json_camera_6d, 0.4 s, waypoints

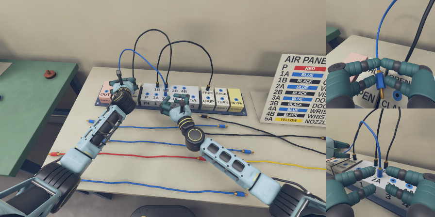R 33 -50 692, -34 -71 61, 94 -31 17, 15, tips 19 -16 109, 19 16 109, -19 16 109, -19 -16 109. L -188 -124 762, -22 -47 85, 97 -20 14, 0, tips 19 7 108, 19 -6 108, -19 -15 109, -19 14 109. Base. Head 0 54. Camera 643, 0 -58 -81
{"right": {"position": [0.033, -0.050, 0.692], "rotation": [-0.070, -0.630, -0.773, 0.936, -0.309, 0.167], "gripper": 0.015, "thumb": [0.019, -0.016, 0.109], "index": [0.019, 0.016, 0.109], "middle": [-0.019, 0.016, 0.109], "ring": [-0.019, -0.016, 0.109]}, "left": {"position": [-0.188, -0.124, 0.762], "rotation": [-0.105, -0.858, -0.503, 0.970, -0.200, 0.138], "gripper": 0.000, "thumb": [0.019, 0.007, 0.108], "index": [0.019, -0.006, 0.108], "middle": [-0.019, -0.015, 0.109], "ring": [-0.019, 0.014, 0.109]}, "base": [0.000, 0.000, 0.000], "head": [0.001, 0.949]}

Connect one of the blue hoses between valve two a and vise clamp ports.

{"right": {"position": [0.033, -0.049, 0.691], "rotation": [-0.070, -0.629, -0.774, 0.936, -0.309, 0.166], "gripper": 0.015, "thumb": [0.019, -0.015, 0.109], "index": [0.019, 0.016, 0.109], "middle": [-0.019, 0.016, 0.109], "ring": [-0.019, -0.016, 0.109]}, "left": {"position": [-0.180, -0.099, 0.712], "rotation": [-0.060, -0.895, -0.441, 0.992, -0.101, 0.070], "gripper": 0.000, "thumb": [0.019, 0.005, 0.107], "index": [0.019, -0.005, 0.107], "middle": [-0.019, -0.012, 0.107], "ring": [-0.019, 0.011, 0.107]}, "base": [0.000, 0.000, 0.000], "head": [0.000, 0.949]}
